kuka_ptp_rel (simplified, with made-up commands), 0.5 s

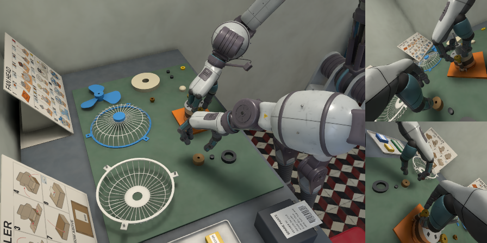R joints 30 29 -40 124 13 -87 28, 555 -74 108, 5 -12 -99, 95 32 1, 14, tips 21 33 153, 23 80 155, 9 54 89. L joints 89 50 -110 110 35 -23 46, 632 72 103, 14 -15 -98, -65 73 -21, 44, tips 21 -26 153, 34 -90 154, 9 -90 154. Torso joints 550. Base. Camera 943 701 844, -28 -68 -68, -92 40 -2

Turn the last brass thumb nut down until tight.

R: PTP_REL {A1 0.33, A2 0.77, A3 0.31, A4 -0.27, A5 2.92, A6 1.30, A7 -2.99}
R: GRIP(6.8)
R: SET_thumb({thumb_x -0.1, thumb_y 6.8, thumb_z -0.9})
R: SET_index({index_x 1.5, index_y -8.5, index_z -1.2})
R: SET_middle({middle_x -0.5, middle_y 0.5, middle_z 2.0})
L: PTP_REL {A1 0.00, A2 -0.03, A3 0.05, A4 0.06, A5 -0.05, A6 -0.12, A7 0.04}
L: GRIP(43.7)
